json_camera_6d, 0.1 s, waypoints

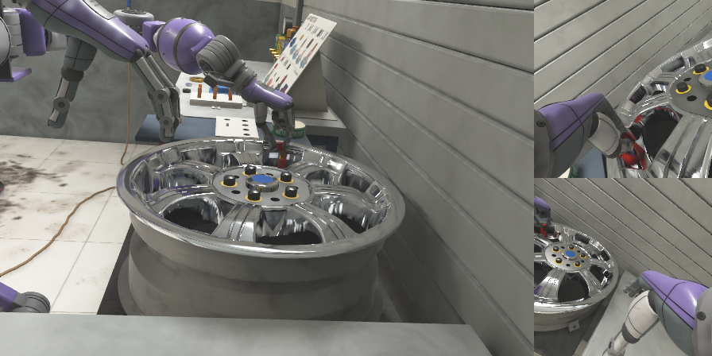R -168 -61 523, -10 92 37, 99 6 12, 96, tips 15 -12 123, 21 106 124, 4 106 125, -13 107 122. L 28 -76 1022, 17 93 31, -96 9 25, 2, tips 15 -34 124, 16 -58 125, 6 -44 67, -10 -42 59. Base. Camera 1197, 10 -92 -37
{"right": {"position": [-0.168, -0.061, 0.523], "rotation": [-0.090, -0.380, 0.921, 0.991, 0.060, 0.121], "gripper": 0.096, "thumb": [0.015, -0.012, 0.123], "index": [0.021, 0.106, 0.124], "middle": [0.004, 0.106, 0.125], "ring": [-0.013, 0.107, 0.122]}, "left": {"position": [0.028, -0.076, 1.022], "rotation": [-0.203, 0.346, -0.916, -0.964, 0.093, 0.248], "gripper": 0.002, "thumb": [0.015, -0.034, 0.124], "index": [0.016, -0.058, 0.125], "middle": [0.006, -0.044, 0.067], "ring": [-0.010, -0.042, 0.059]}, "base": [0.000, 0.000, 0.000]}

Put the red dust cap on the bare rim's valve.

{"right": {"position": [-0.168, -0.062, 0.522], "rotation": [-0.090, -0.380, 0.921, 0.991, 0.061, 0.121], "gripper": 0.096, "thumb": [0.015, -0.012, 0.123], "index": [0.021, 0.106, 0.124], "middle": [0.004, 0.106, 0.125], "ring": [-0.013, 0.107, 0.122]}, "left": {"position": [0.031, -0.072, 1.023], "rotation": [-0.202, 0.346, -0.916, -0.964, 0.093, 0.248], "gripper": 0.000, "thumb": [0.016, -0.038, 0.123], "index": [0.017, -0.054, 0.124], "middle": [0.006, -0.044, 0.068], "ring": [-0.010, -0.041, 0.060]}, "base": [0.000, 0.000, 0.001]}
